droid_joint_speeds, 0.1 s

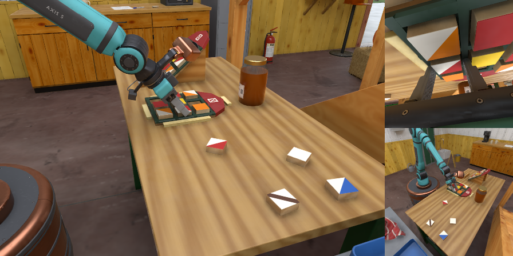R joints -15 5 123 16 15 -21, 730 193 30, 57 22 -79, -37 93 0, 49. Camera 815 -597 404, -6 87 -49, 100 7 0

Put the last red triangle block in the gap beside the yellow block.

[0.02, -0.14, -0.05, -0.14, 0.19, 0.13, 0.47]
